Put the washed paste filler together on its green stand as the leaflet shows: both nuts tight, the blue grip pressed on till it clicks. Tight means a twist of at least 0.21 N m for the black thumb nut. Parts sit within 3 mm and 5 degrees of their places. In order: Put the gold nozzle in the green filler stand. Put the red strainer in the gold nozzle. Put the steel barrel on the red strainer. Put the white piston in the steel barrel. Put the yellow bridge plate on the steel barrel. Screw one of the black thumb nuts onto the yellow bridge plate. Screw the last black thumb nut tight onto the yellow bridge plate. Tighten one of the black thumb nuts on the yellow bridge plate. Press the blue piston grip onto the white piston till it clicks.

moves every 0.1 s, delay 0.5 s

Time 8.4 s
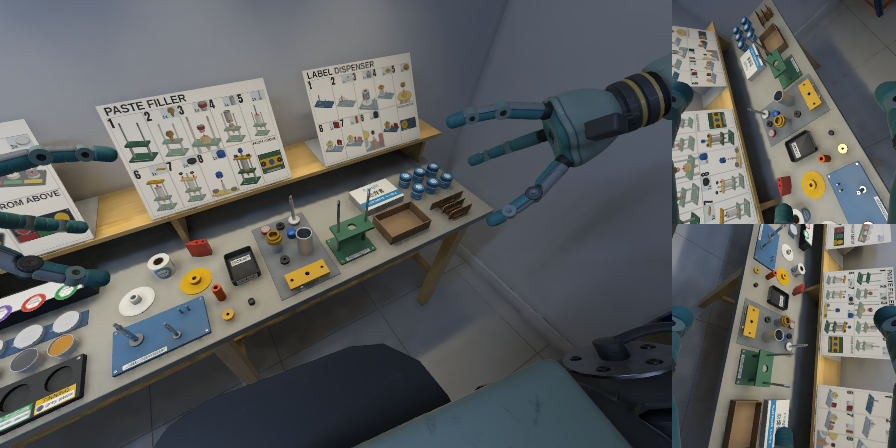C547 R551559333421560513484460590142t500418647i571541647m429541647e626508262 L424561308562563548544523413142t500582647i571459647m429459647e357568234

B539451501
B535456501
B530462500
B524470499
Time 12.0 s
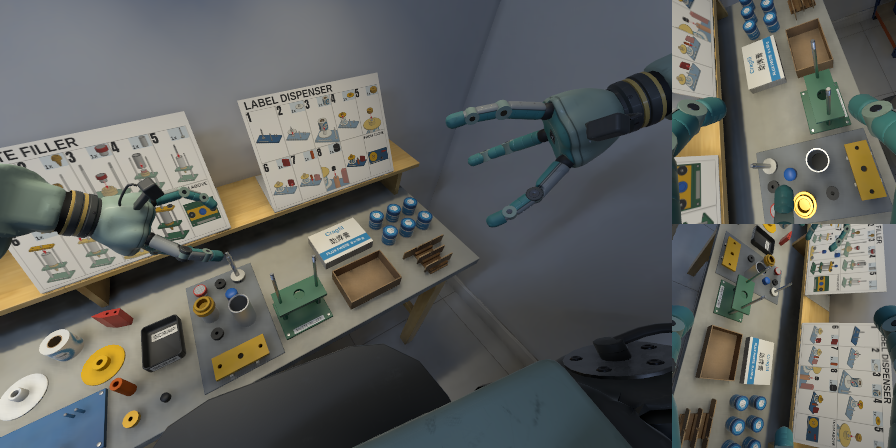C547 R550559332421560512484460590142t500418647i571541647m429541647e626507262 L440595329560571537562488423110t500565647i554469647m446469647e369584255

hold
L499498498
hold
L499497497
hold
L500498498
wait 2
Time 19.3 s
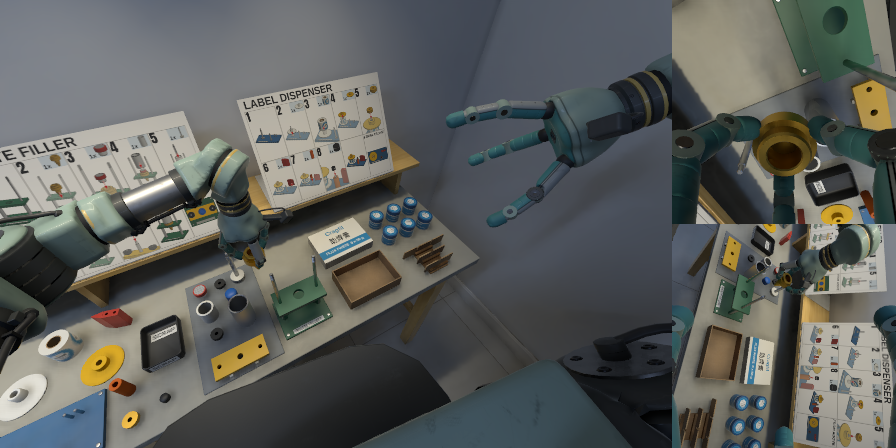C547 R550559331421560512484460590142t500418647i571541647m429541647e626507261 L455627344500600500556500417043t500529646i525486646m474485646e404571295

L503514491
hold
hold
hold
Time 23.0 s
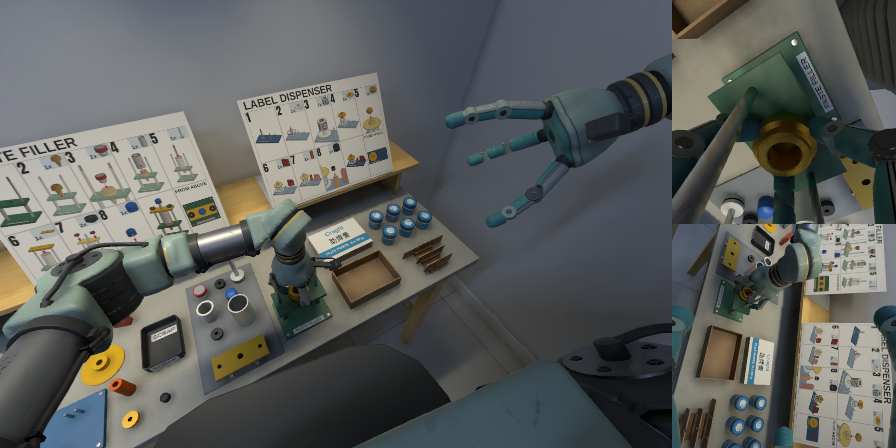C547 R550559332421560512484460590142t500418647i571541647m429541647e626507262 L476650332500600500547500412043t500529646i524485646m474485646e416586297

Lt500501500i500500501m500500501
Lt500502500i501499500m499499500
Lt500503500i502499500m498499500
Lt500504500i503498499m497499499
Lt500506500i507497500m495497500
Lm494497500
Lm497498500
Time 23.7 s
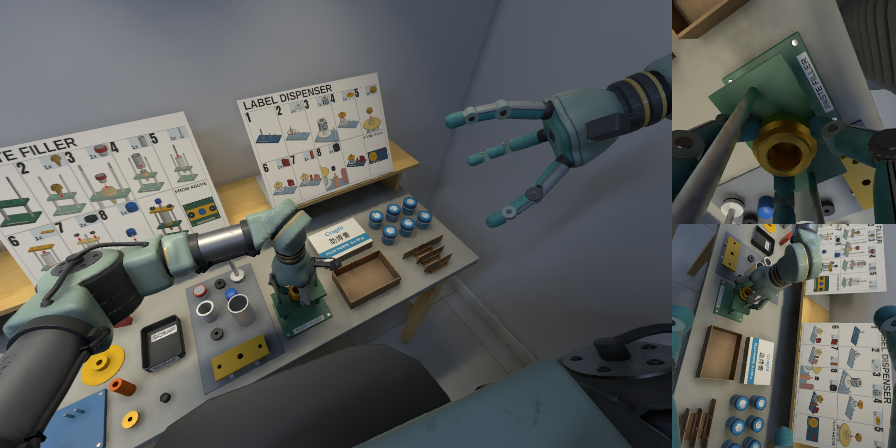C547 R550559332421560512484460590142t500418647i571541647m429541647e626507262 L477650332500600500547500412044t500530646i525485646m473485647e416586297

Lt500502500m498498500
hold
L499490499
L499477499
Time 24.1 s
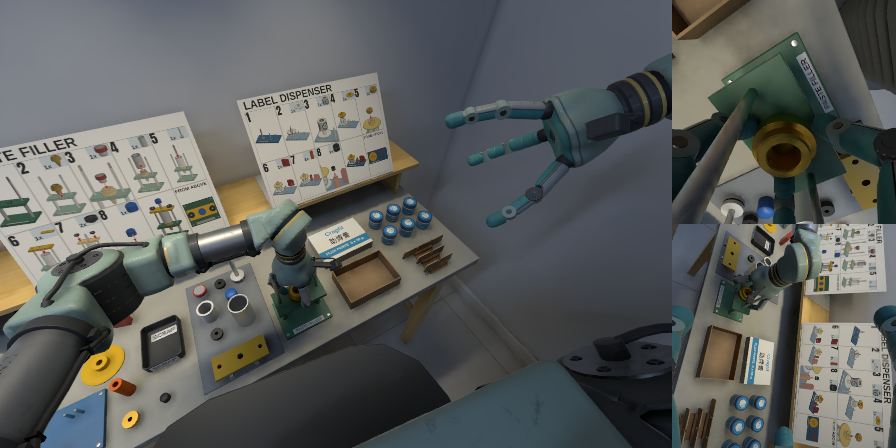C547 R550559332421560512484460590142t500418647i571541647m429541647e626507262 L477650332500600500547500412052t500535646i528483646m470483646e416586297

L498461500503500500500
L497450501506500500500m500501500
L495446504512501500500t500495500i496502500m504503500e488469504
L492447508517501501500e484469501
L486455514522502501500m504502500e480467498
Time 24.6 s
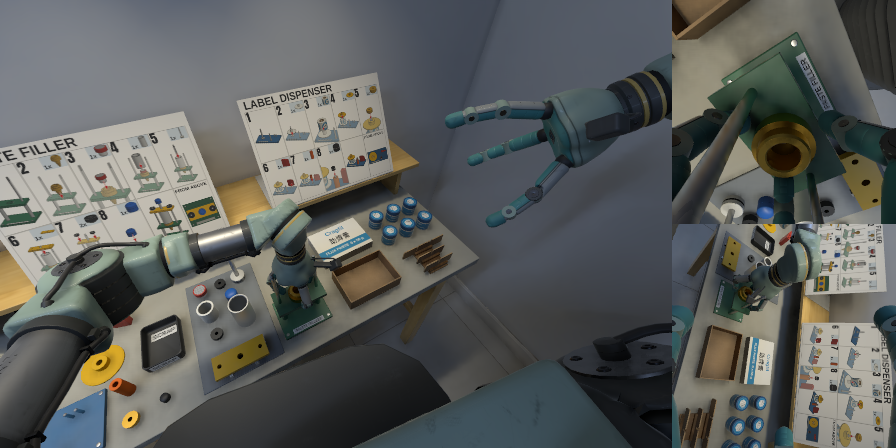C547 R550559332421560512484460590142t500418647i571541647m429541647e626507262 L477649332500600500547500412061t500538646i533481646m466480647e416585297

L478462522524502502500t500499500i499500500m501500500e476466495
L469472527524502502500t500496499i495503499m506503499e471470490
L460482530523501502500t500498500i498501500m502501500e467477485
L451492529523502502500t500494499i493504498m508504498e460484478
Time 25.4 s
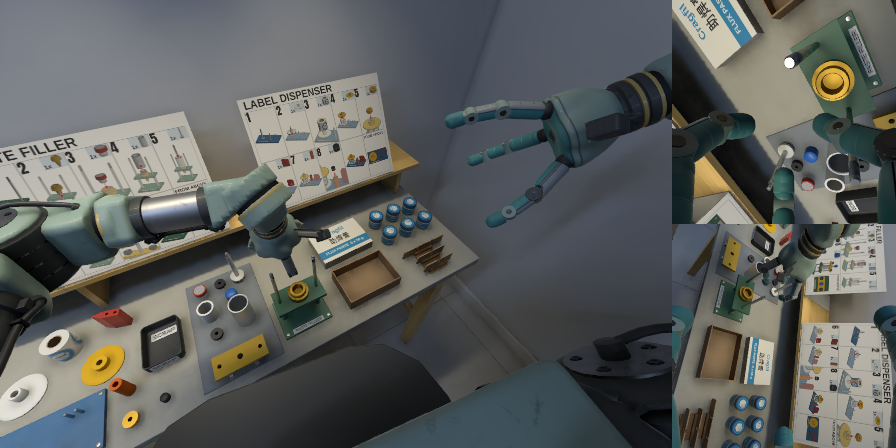C547 R550559332421560512484460590142t500418647i571541647m429541647e626507262 L470621341498594533544530415051t500533646i529483646m471483646e404564297

L432511499500502501500
L433514493491502501500
L436519489484502501500
L443527485480502500500
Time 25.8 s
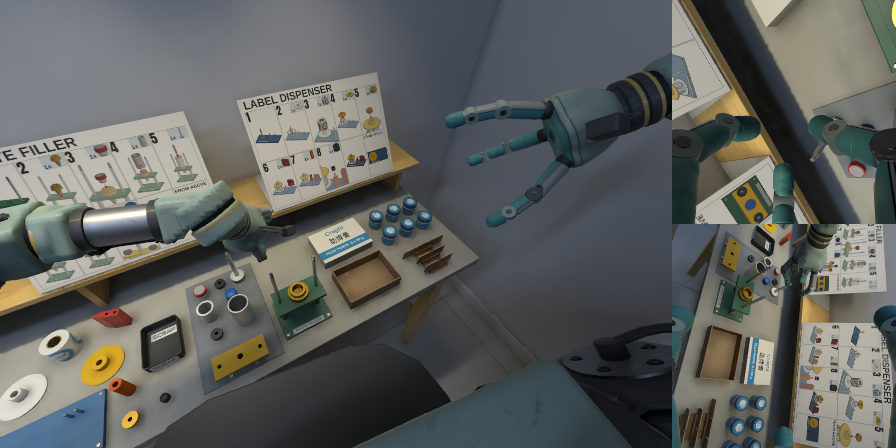C547 R550559332421560512484460590142t500418647i571541647m429541647e626507262 L451619351497582557541553426043t500530646i525485646m475485646e390562288

L452534484478502500500
L463541485477502499500
L472545488476502499500
L481547492476501499500
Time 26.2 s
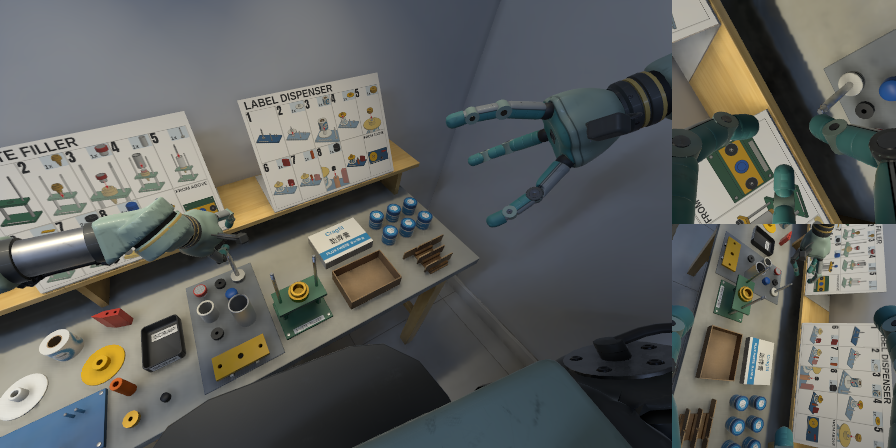C547 R550559332421560512484460590142t500418647i571541647m429541647e626507262 L429623353497580560539556427046t500531647i527485646m473485646e376563274

L488546495476501500500
L494542497479501500500
L497536498482502500500
L499524499488501500500
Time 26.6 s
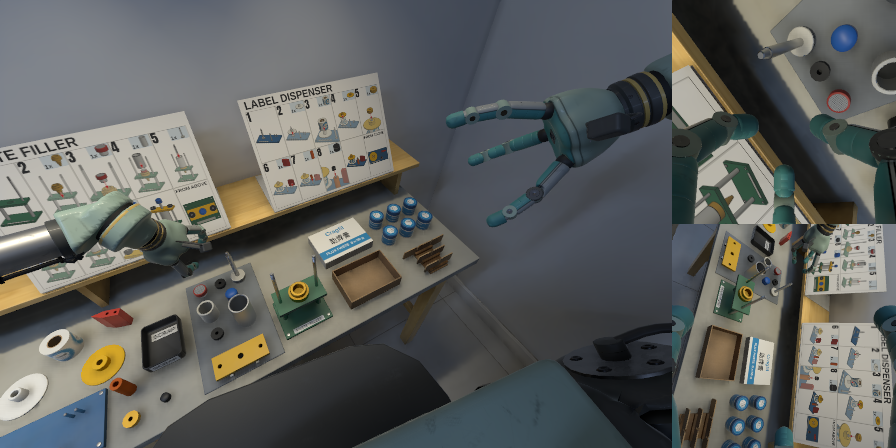C547 R550559332421560512484460590142t500418647i571541647m429541647e626507262 L411635348498592539537537414047t500531647i527485646m473485646e372563269

hold
L499503498498500500500
L499499498
hold
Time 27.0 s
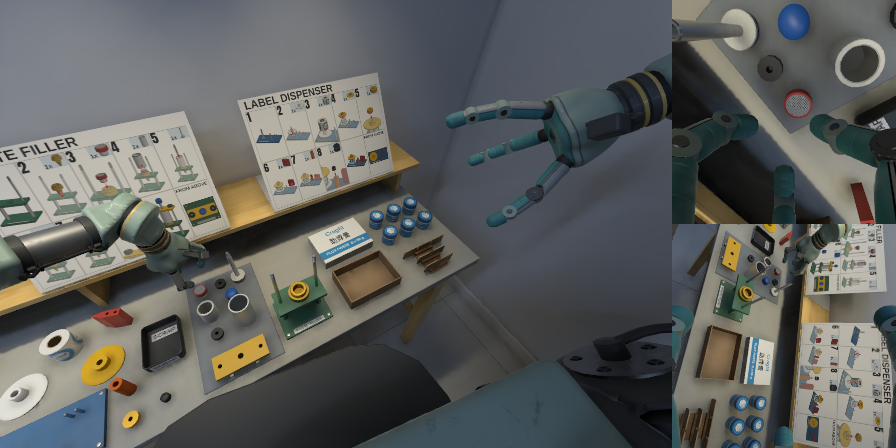C547 R550559332421560512484460590142t500418647i571541647m429541647e626507262 L406652345500599511535511407047t500531647i527485646m473485646e380568277

hold
L501504499500501500500
L501512498500502500500
L502520497
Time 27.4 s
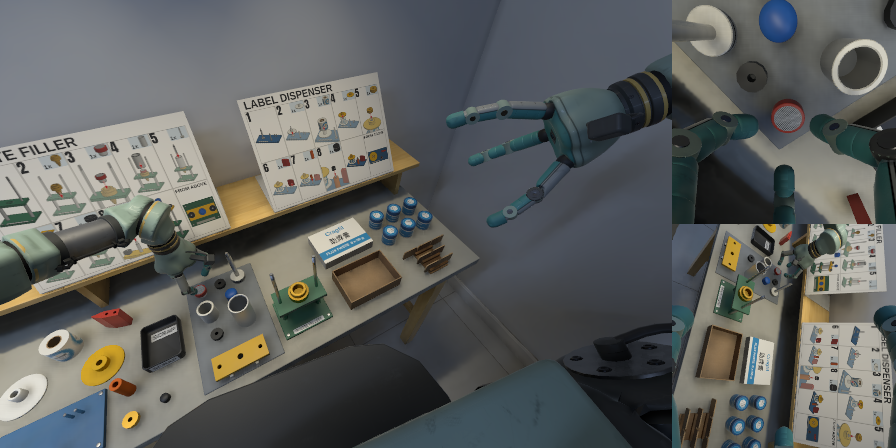C547 R550559331421560512484460590142t500418647i571541647m429541647e626507261 L405658344500600500534500406047t500531647i527485646m473485646e385571282

L502523496500503500500t500499500m501500500
L501521497t500496500i496502500m504502500
L500517497
L500510498t500499500i499500500m501501500
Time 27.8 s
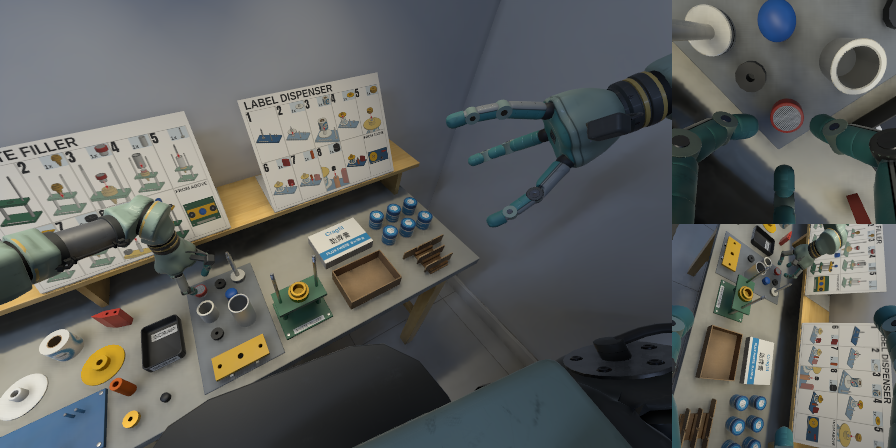C547 R550559332421560512484460590142t500418647i571541647m429541647e626507262 L405658345500600500534500406047t500531647i527485646m473485646e386571282

Lt500495498i495503498m506503498
Lt500499500i500499500m501500500
L500499499t500495499i495503499m506503499
Lt500498501i499500501m501501501
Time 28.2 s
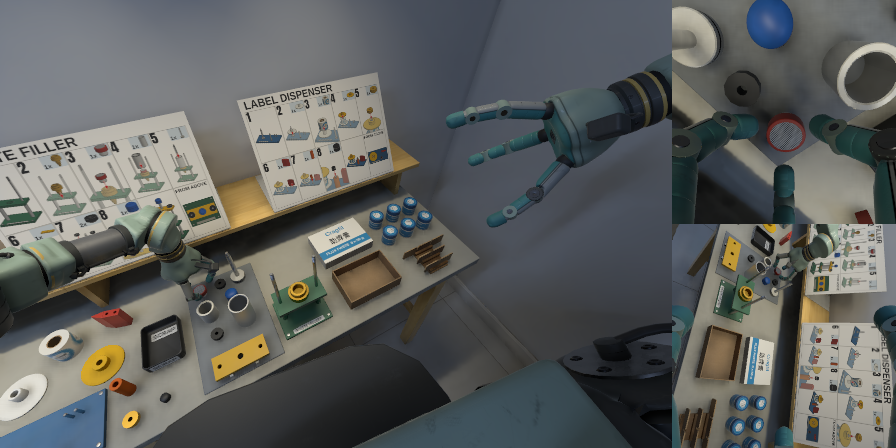C547 R550559332421560512484460590142t500418647i571541647m429541647e626507262 L406666344500600500531500405045t500530647i527485646m474485646e388576283

Lt500496501i498501501m503502501
Lt500496501i498501501m503502501
Lt500495500i497502501m504502500
L499496499t500498499i499501500m502501499
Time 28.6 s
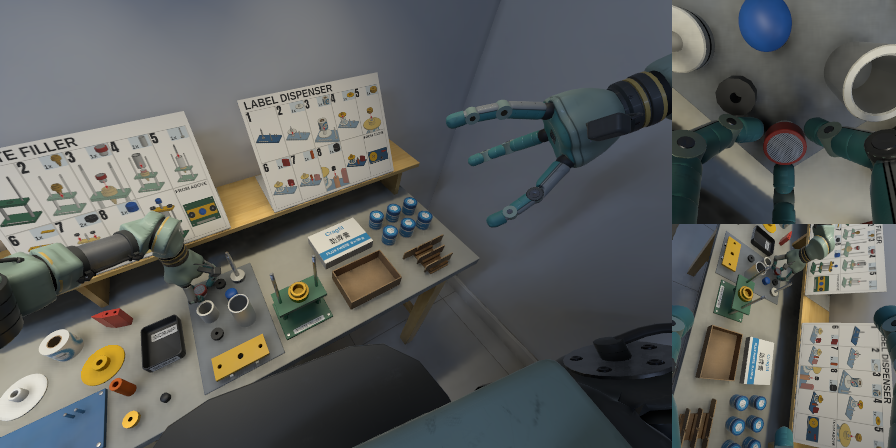C547 R550559332421560512484460590142t500418647i571541647m429541647e626507262 L406669344500600500531500405035t500526646i523487645m478487646e389578283

L499493498t500493497i492505497m508505496
L499487498t500489494i486508492m514509492
L500482498t500486494i483510491m517510491
L500482499
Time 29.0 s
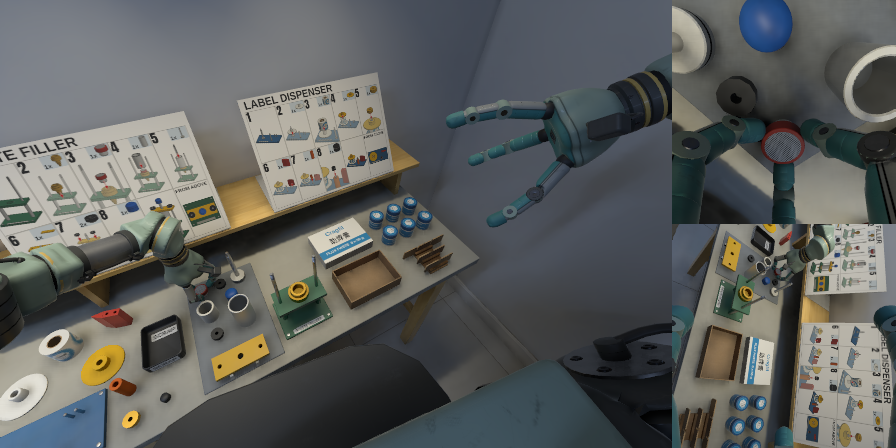C547 R550559332421560512484460590142t500418647i571541647m429541647e626507262 L406669344500600500531500405031t500523647i521487647m480488647e389578283

Lt500489496i487508494m514508494
Lt500491496i490506495m511506495
hold
hold
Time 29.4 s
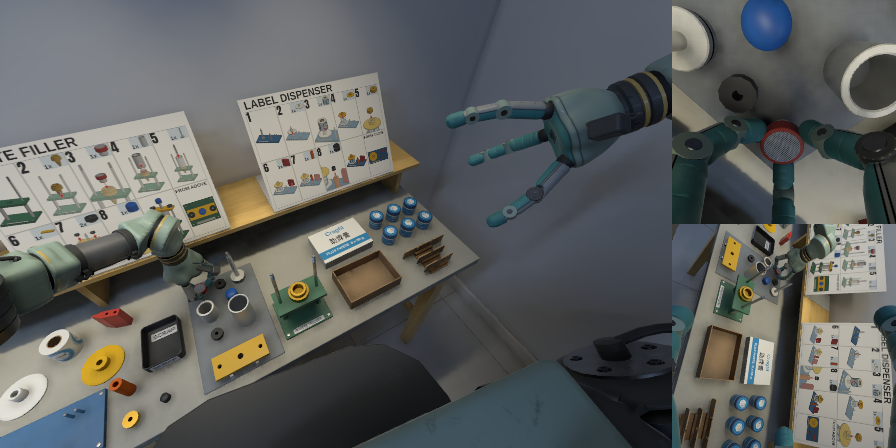C547 R550559332421560512484460590142t500418647i571541647m429541647e626507262 L406667344500600500531500405029t500521647i520488647m481489646e388577283

L502486499500499500500i489507495
L506473500500498500500
L515458502500497500500
L525453503500497500500
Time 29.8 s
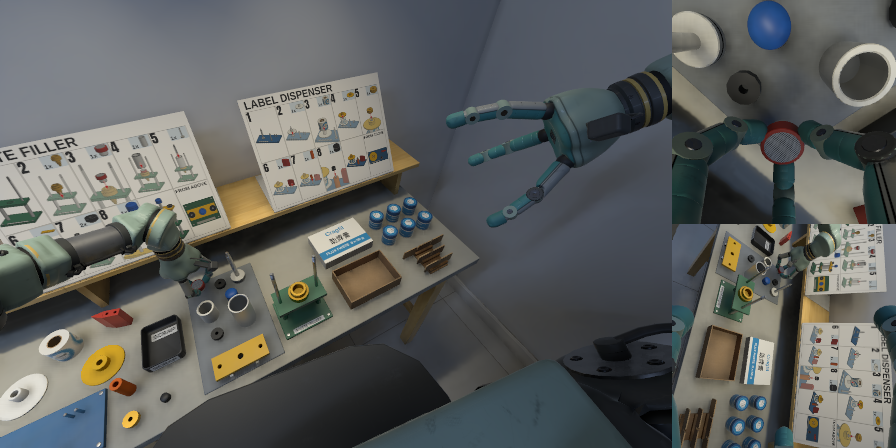C547 R550559332421560512484460590142t500418647i571541647m429541647e626507262 L406663344500600500531500405028t500521646i520488646m481489646e387574283

L536450504500496500500
L543452504500496500500e512477513
L548456504500496499500e516480515
L552460503500496499500
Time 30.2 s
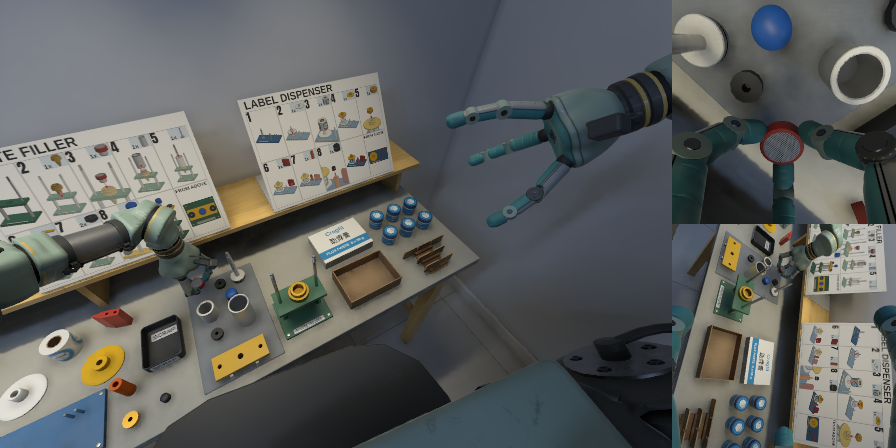C547 R550559332421560512484460590142t500418647i571541647m429541647e626507262 L407659344500600500532500405028t500521646i520488646m482489646e386571283

L555464501500495500500
L558468499500495500500
L560473496500495500500
L561479494500496499500
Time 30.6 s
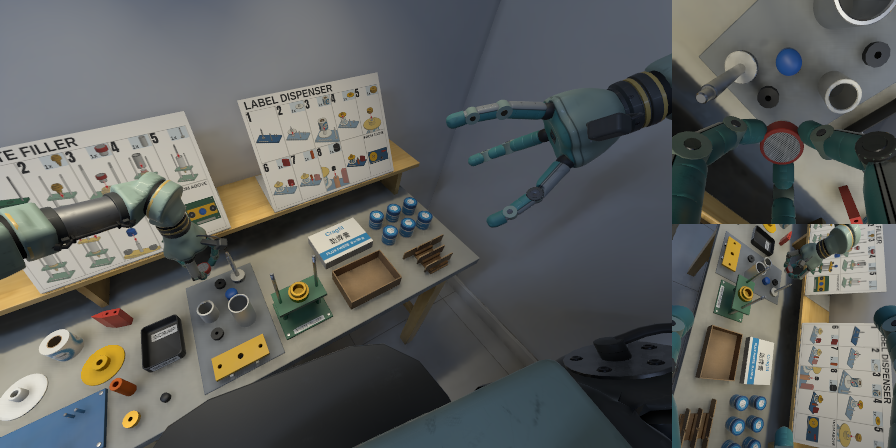C547 R550559332421560512484460590142t500418647i571541647m429541647e626507262 L418643346500600500536500407028t500521646i520488646m482489646e387562286

L562486490500496499500
L562494485500496500500
L559505479
L554514474
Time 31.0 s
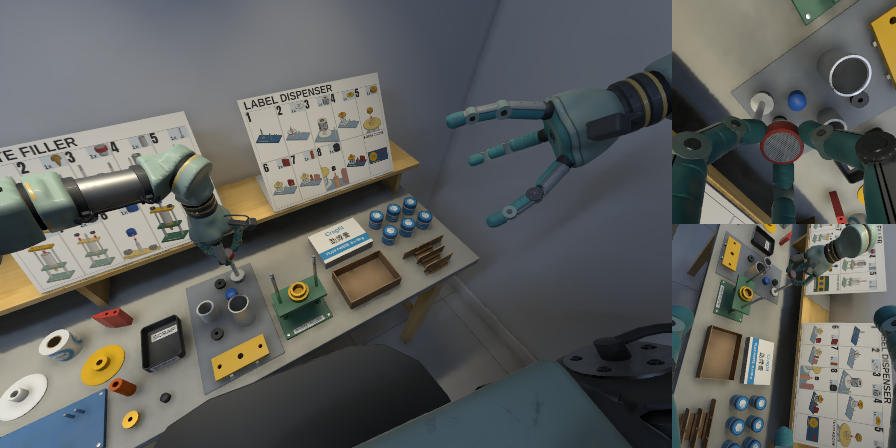C547 R550559332421560512484460590142t500418647i571541647m429541647e626507262 L436631347500600500541500409028t500521646i520488646m482489646e395555292

L543522471e522522509
L532526472500500499500e515526505
L518527478
L509523486
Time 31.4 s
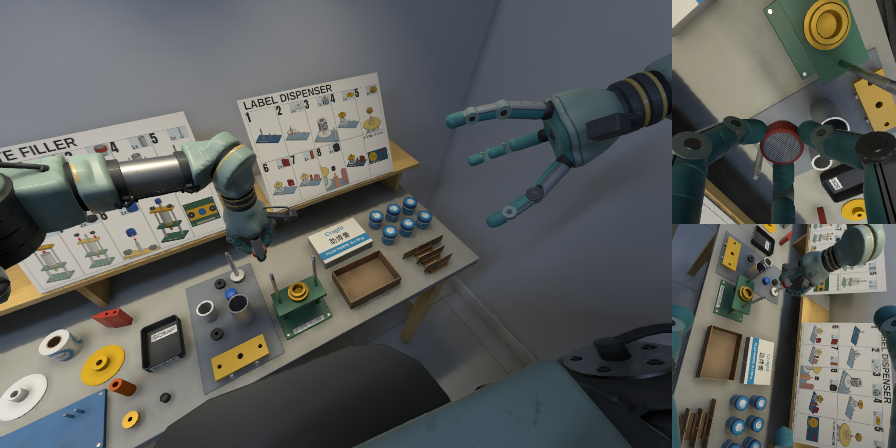C547 R550559332421560512484460590142t500418647i571541647m429541647e626507262 L458625344500600500546500411028t500521646i520488646m482489646e406552298

L502515492
hold
Lt500492497
hold
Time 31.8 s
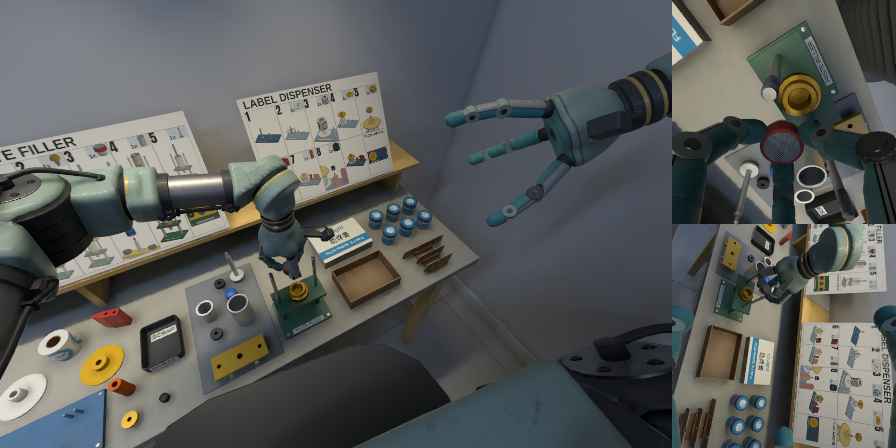C547 R550559331421560512484460590142t500418647i571541647m429541647e625507262 L474632335500600500547500412028t500521646i520488646m482489646e414558301

hold
L499499499
L499501499
L499502499
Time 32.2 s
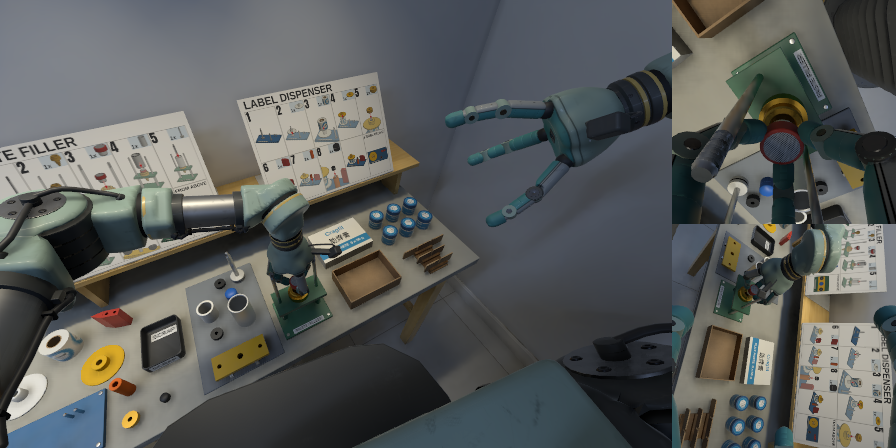C547 R550559332421560512484460590142t500418647i571541647m429541647e626507262 L477638332500600500547500412028t500521646i520488646m482489646e415563301

L499504498
L499504498
L499505498
L500505499
L500505499
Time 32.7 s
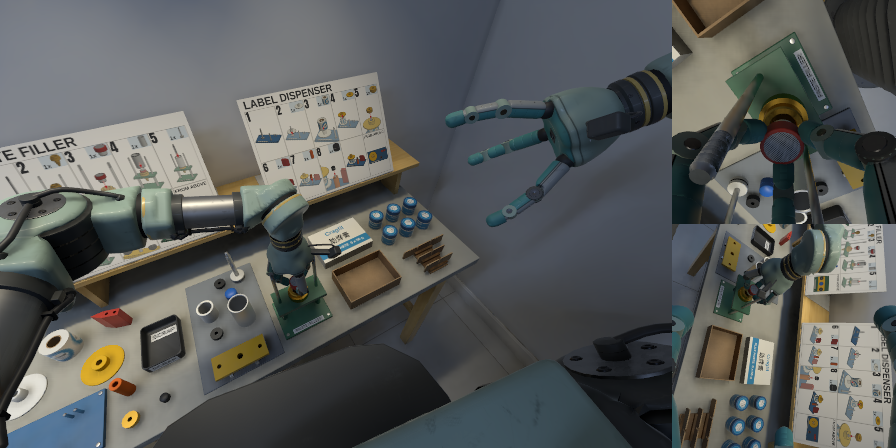C547 R550559332421560512484460590142t500418647i571541647m429541647e626507262 L476639332500600500547500412028t500521646i520488646m482489646e415563301

L500505499
L499505499
L499505498
L499505498
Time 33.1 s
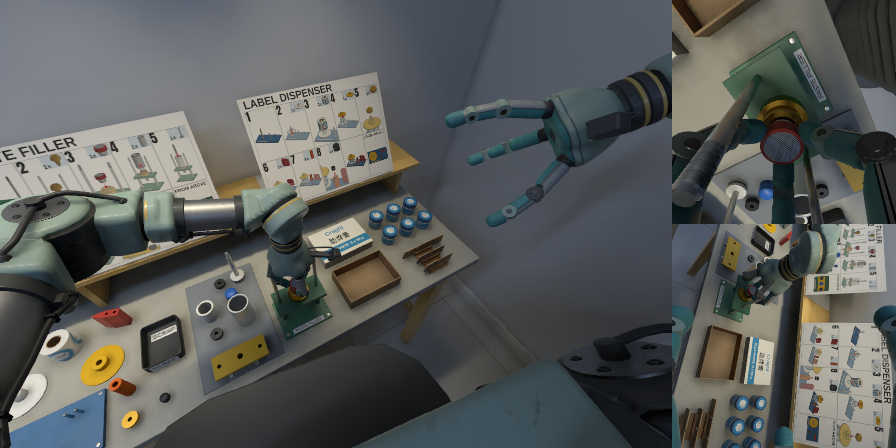C547 R550559332421560512484460590142t500418647i571541647m429541647e626507262 L476641332500600500547500412028t500521646i520488646m482489646e415564301

L499505498
Li488506495
hold
L499499499t500490496i486507494m513508494
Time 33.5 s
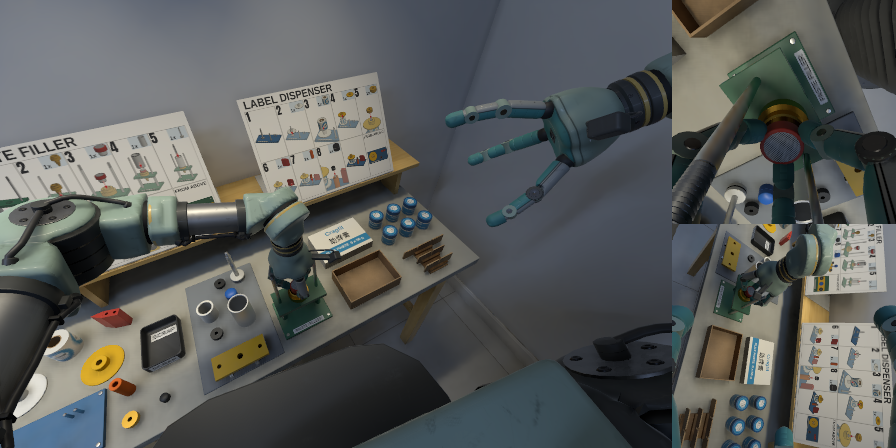C547 R550559332421560512484460590142t500418647i571541647m429541647e626507262 L476643332500600500547500412028t500521646i520488646m482489646e415566301

hold
hold
Li487507494m513507494
hold
L500499498
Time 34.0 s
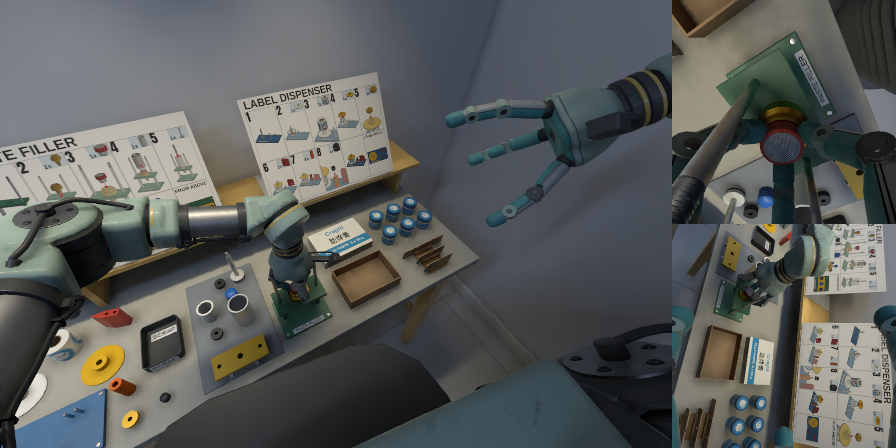C547 R550559332421560512484460590142t500418647i571541647m429541647e626507262 L476644332500600500547500412028t500521646i520488646m482489646e415567301

Lt500495498i493504497m507504497
Lt500501500i499500500m500501500
Lt500502500i501499500m499499500
Lt500503500i502499500m498499500
Lt500503500i503498500m497498500
Lt500506500i505497500m495497500
hold
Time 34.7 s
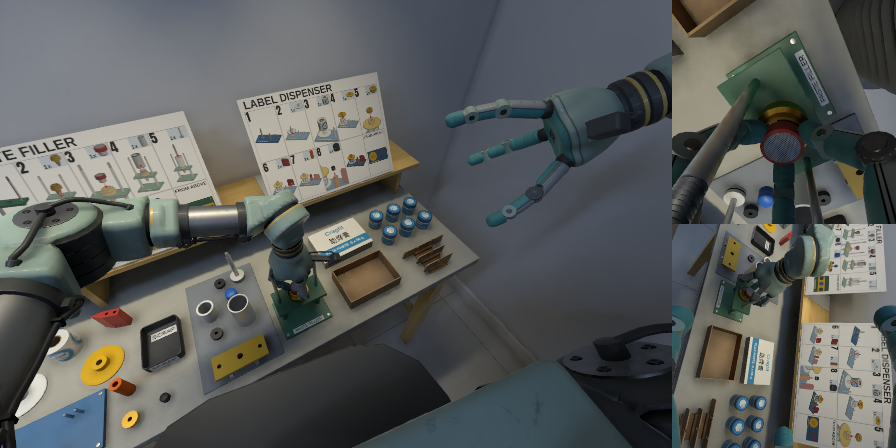C547 R550559332421560512484460590142t500418647i571541647m429541647e626507262 L476644332500600500547500412029t500521646i520488646m481489646e415567301

Li502500500
hold
hold
L499491499
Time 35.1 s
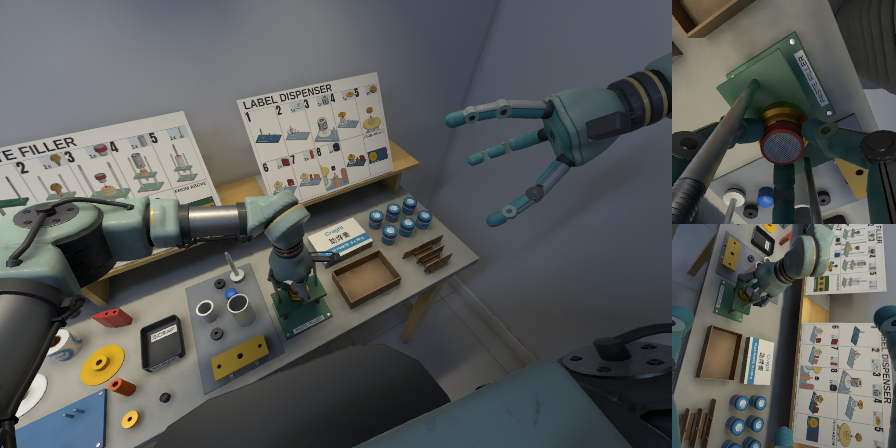C547 R550559332421560512484460590142t500418647i571541647m429541647e626507262 L476644332500600500547500412035t500525647i523486646m478488646e415567301

L498479500
L494466506503498500500t500509500i507496500m492496500
L488460515509495499500t500511500i509495500m491495500
L479461524515492498500t500509500m492495500
L470467532519490497500i505497500
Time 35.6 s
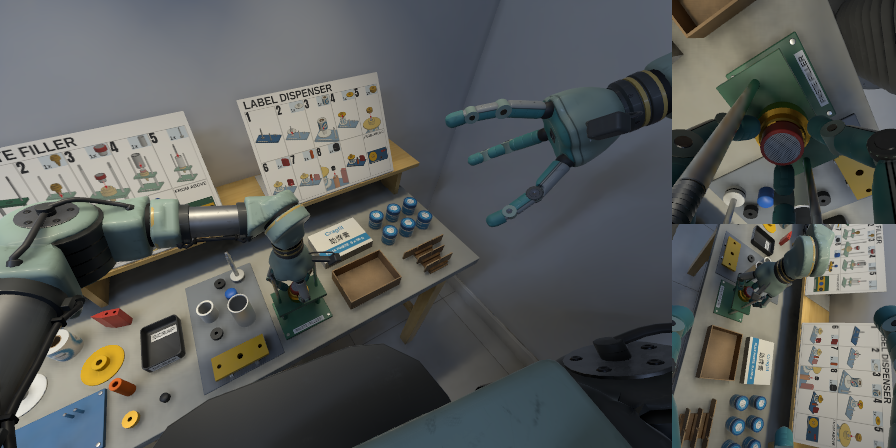C547 R550559332421560512484460590142t500418647i571541647m429541647e626507262 L476644332500600500547500412043t500529647i526485646m475485647e415567301

L461477534519489496500
L453488531517488496500
L448501518511488496500
L448513501504488497500e464518476
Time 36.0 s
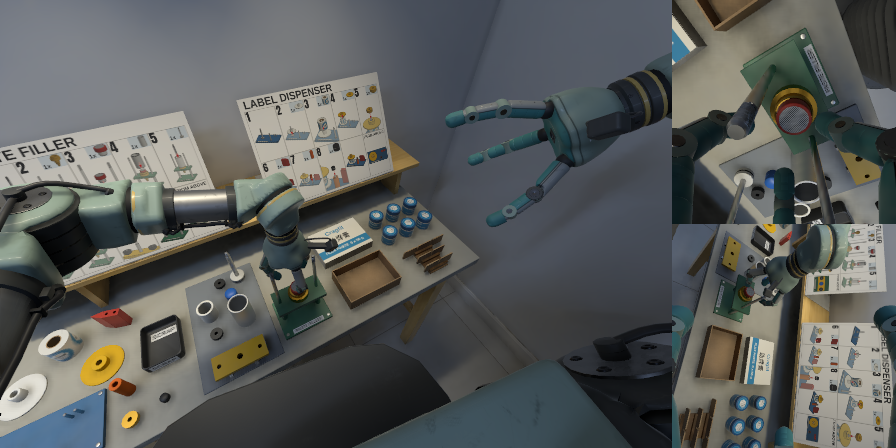C547 R550559332421560512484460590142t500418647i571541647m429541647e626507262 L474634335501600506550505413058t500538647i531482646m468482647e413560301

L453523482496489497500
L462530466489488498500
L471531458484489499500
L479530456482489500500
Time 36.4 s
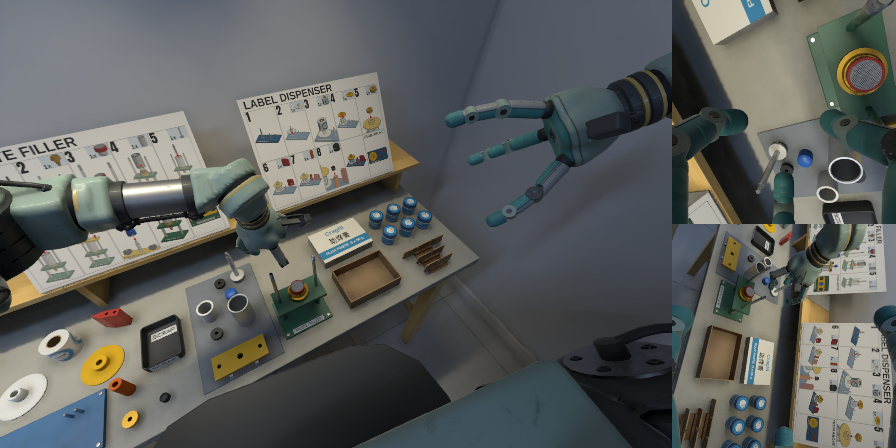C547 R550559332421560512484460590142t500418647i571541647m429541647e626507262 L461627348503596527561520424063t500540647i535480646m466480647e402556296

L486525461483491501500
L491520468486492501500
L495513479490495501500
L497507488
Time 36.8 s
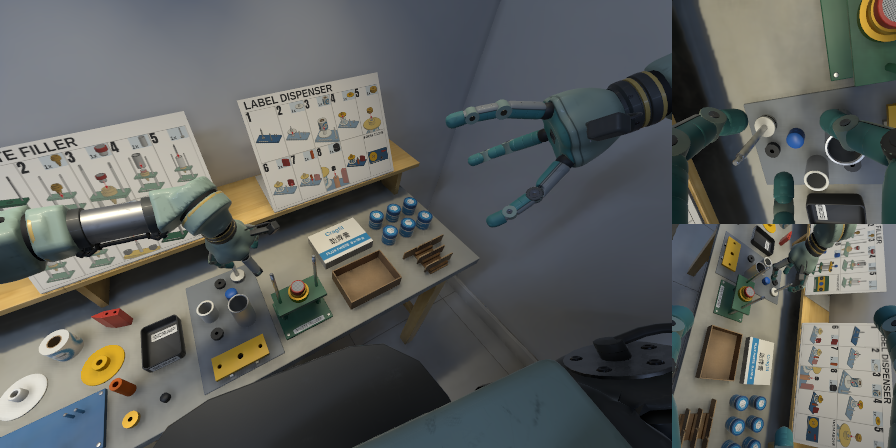C547 R550559332421560512484460590142t500418647i571541647m429541647e626507262 L445635342502597522572514432064t500540647i535480646m466480647e390562288

hold
L500499498499500500500
hold
hold
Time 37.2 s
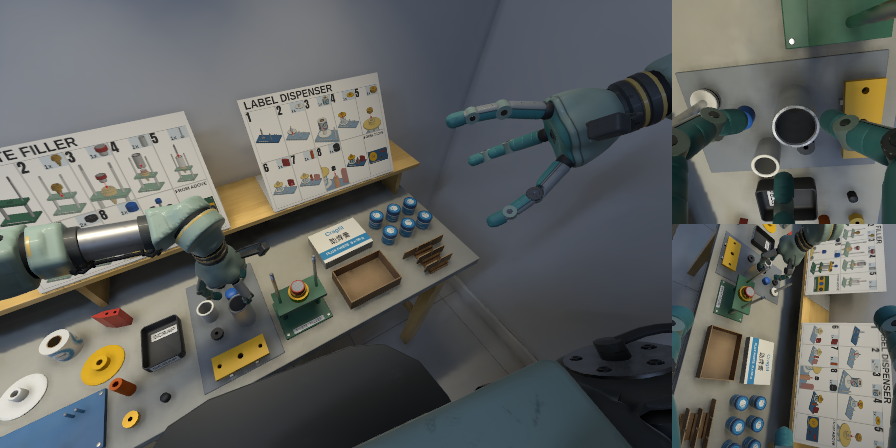C547 R550559332421560512484460590142t500418647i571541647m429541647e626507262 L441644329500600503579502439064t500540647i535480646m466480647e387566285

hold
L499508499
L499516498
L499523498
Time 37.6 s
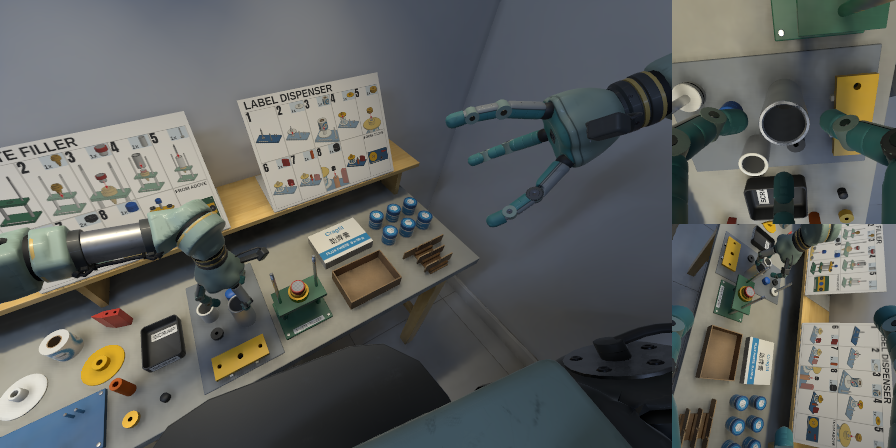C547 R550559332421560512484460590142t500418647i571541647m429541647e626507262 L440645327500600500580500440064t500540647i535480646m466480647e387567284

L500523499t500496500i497502500m503502500
L500520499t500497499m504503499
L500516498t500491498i489506498m511507497
Lt500499500i499500500m502501500
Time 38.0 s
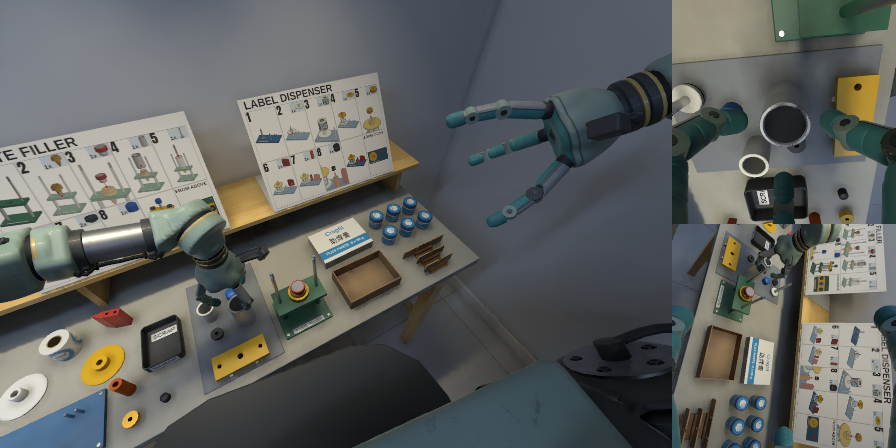C547 R550559332421560512484460590142t500418647i571541647m429541647e626507262 L440647327500600500580500440064t500540647i535480646m466480647e387567285

L499503499t500493499i491505498m508505498
Lt500502501i503498501m497498501
Lt500498501i498501501m498499501
Lt500499500i499501500m502501500
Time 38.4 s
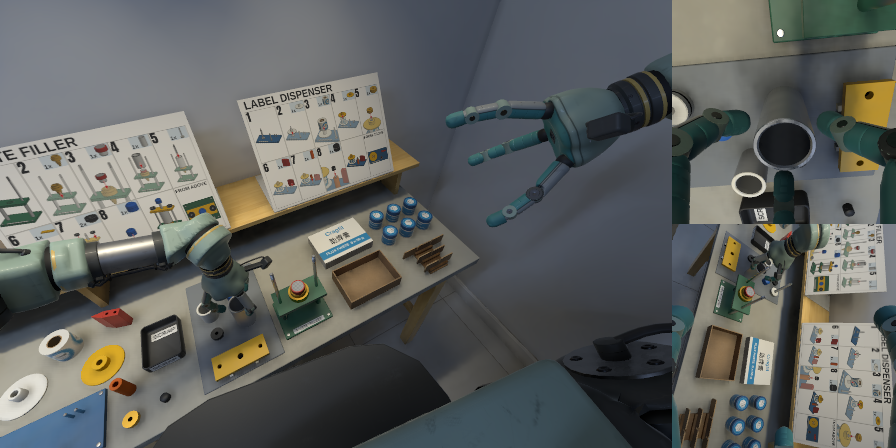C547 R550559332421560512484460590142t500418647i571541647m429541647e626507262 L440655327500600500580500440058t500537646i532482646m468482646e389573285

Lt500491498i489506497m512506497
Lt500485495i481511492m521512492
Lt500483494i480512491m522512491
L500495498
L500490498m520512491
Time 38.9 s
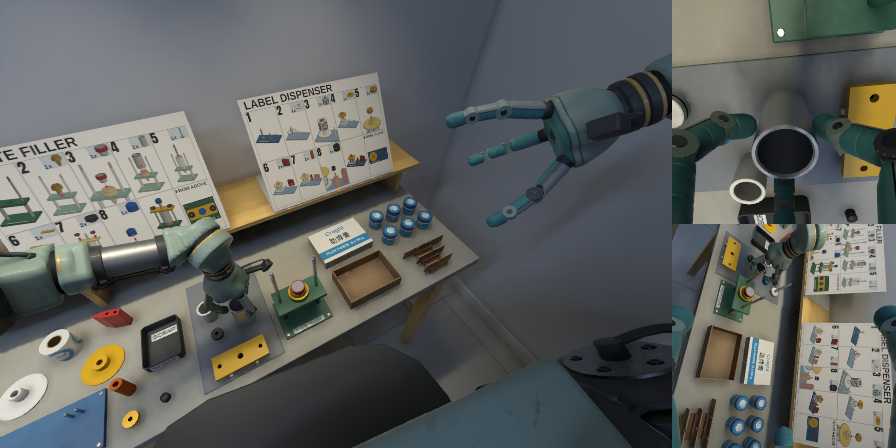C547 R550559332421560512484460590142t500418647i571541647m429541647e626507262 L440656327500600500580500440050t500533646i528484646m470483646e389574285

L500483499
L499479499i481510491
L499481499
hold
hold
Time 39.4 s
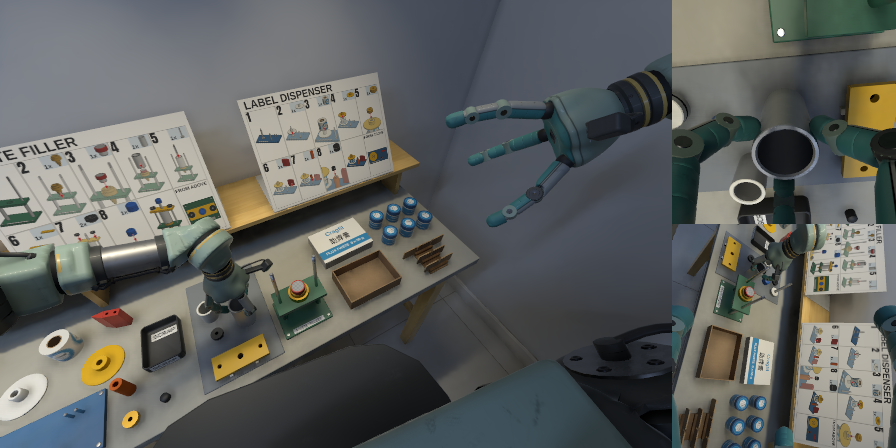C547 R550559332421560512484460590142t500418647i571541647m429541647e626507262 L440656327500600500580500440044t500531646i525486645m474485646e389574284

hold
hold
L501485501
L502472504500501500500
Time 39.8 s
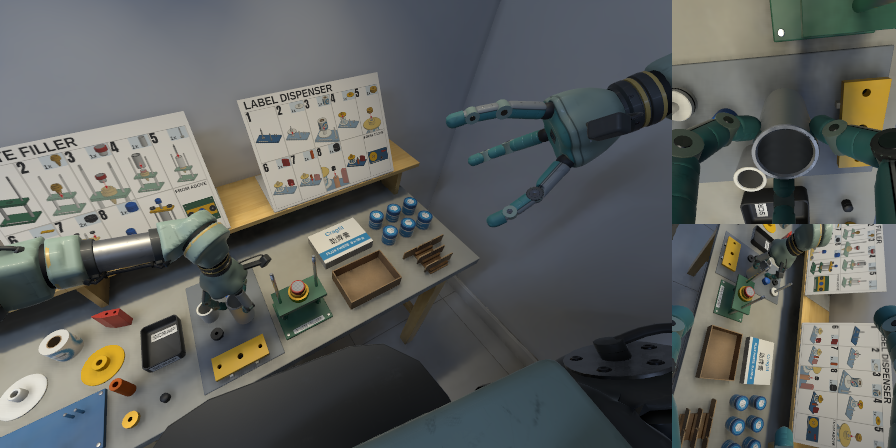C547 R550559332421560512484460590142t500418647i571541647m429541647e626507262 L440651327500600500580500440044t500531646i525486645m474485646e388571284

L507459512501505500500
L512454520500509500500
L521452527500512500500
L529453531500514500500
L537455527500515500500e536476525
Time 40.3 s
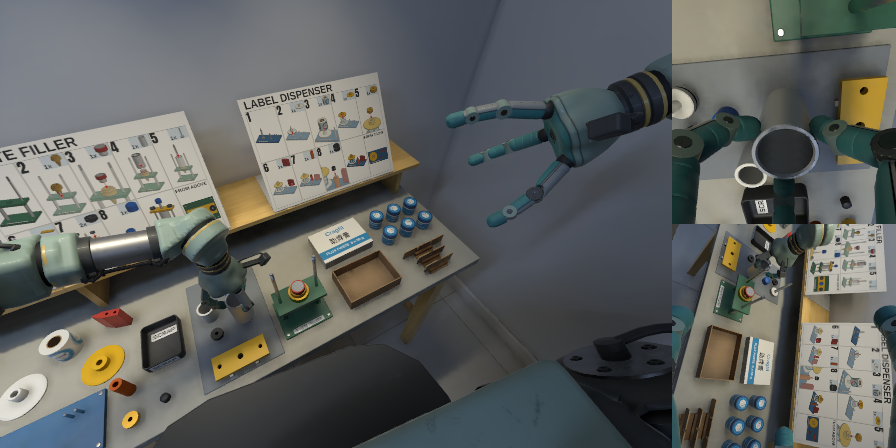C547 R550559332421560512484460590142t500418647i571541647m429541647e626507262 L440650327500600500580500440044t500531646i525486645m474485646e388570285

L543457520500515500500e537477522
L548460506500514500500e536478519
L550465495501514500500
L548476483501513500500
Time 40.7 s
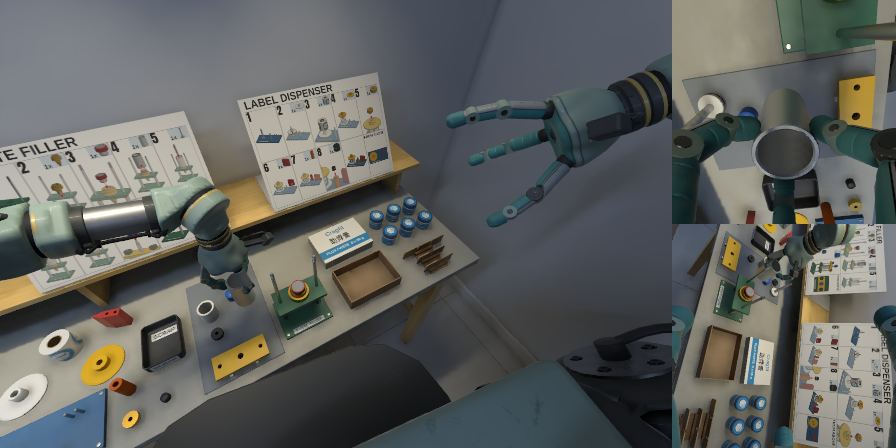C547 R550559332421560512484460590142t500418647i571541647m429541647e626507262 L444636333500600500574500433044t500531646i525486645m474485646e392560289

L543488477500512500500
L532507477500509500500
L521521481500506499500
L511528488i481511492m519513491
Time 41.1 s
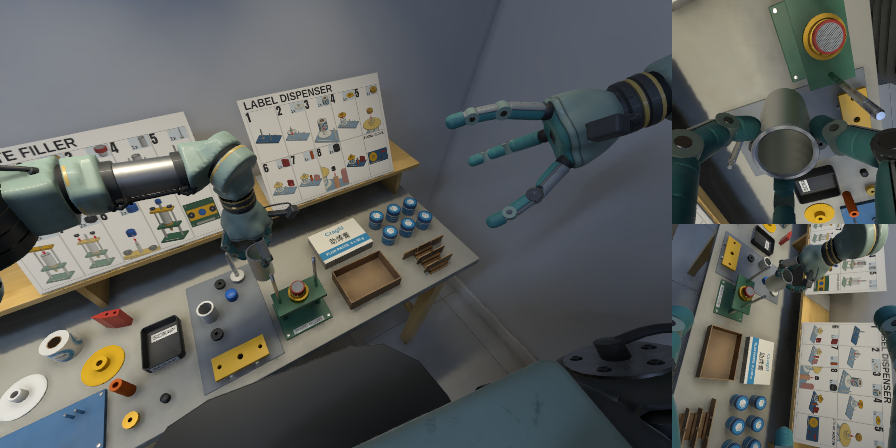C547 R550559331421560512484460590142t500418647i571541647m429541647e626507261 L458622341500600500561500421044t500531646i525486645m474485646e404551297

L504525494
L501515497500500500500
L500506498
hold
